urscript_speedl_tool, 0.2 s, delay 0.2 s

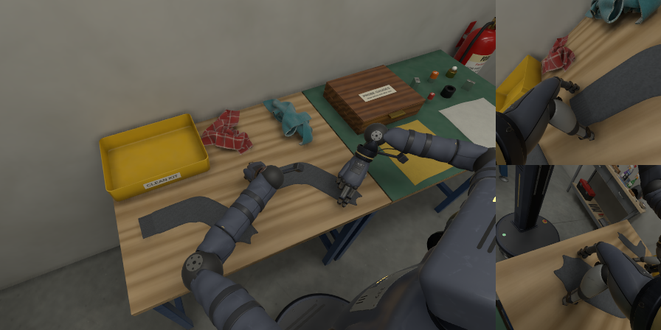R 344 860 504, -1 100 -1, -59 -2 -80, 96, tips 15 -9 124, 23 102 126, 6 103 125, -10 40 66, -21 39 60. L 32 861 545, -1 100 2, 36 2 -93, 96, tips 15 9 124, 24 -102 126, 7 -102 125, -10 -40 66, -21 -39 60. Base. Camera 875, -1 81 59, 100 1 0

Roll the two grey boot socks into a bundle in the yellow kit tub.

speedl(in_tool([0.000, 0.000, 0.000, 0.00, 0.00, 0.00]), a=5) # right
rq_move(82) # right
set_thumb([0.000, 0.014, 0.000]) # right
set_index([0.004, -0.022, -0.003]) # right
set_middle([0.000, -0.027, 0.000]) # right
set_ring([0.000, 0.000, 0.000]) # right
set_little([0.000, 0.000, 0.000]) # right
speedl(in_tool([0.000, -0.001, -0.003, 0.00, 0.00, 0.00]), a=5) # left
rq_move(81) # left
set_thumb([0.000, -0.019, -0.001]) # left
set_index([-0.001, 0.008, 0.001]) # left
set_middle([0.000, 0.028, 0.000]) # left
set_ring([0.000, 0.000, 0.000]) # left
set_little([0.000, 0.000, 0.000]) # left
set_base([0.000, 0.000, 0.00])
